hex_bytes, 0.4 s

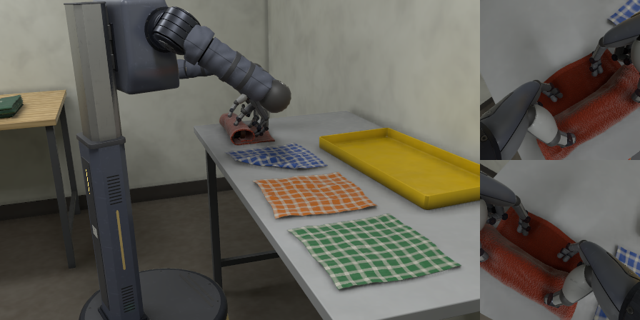R 10 484 1815, -56 82 11, 82 51 27, 76, tips 15 0 124, 24 91 126, 6 91 125, -10 40 66, -22 40 58. L -15 483 1942, -46 83 -31, -86 -51 -7, 75, tips 15 -1 124, 24 -91 125, 6 -91 125, -10 -40 66, -21 -39 60. Base. Camera 530, -1 32 95, 100 4 0

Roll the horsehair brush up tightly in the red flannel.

8397ED6FF83980180A3FC8008127FD8008008008008008008008008008087F381282F8107097B18067F13DE7F57F37FD800800800800800800800800800800800800800800800
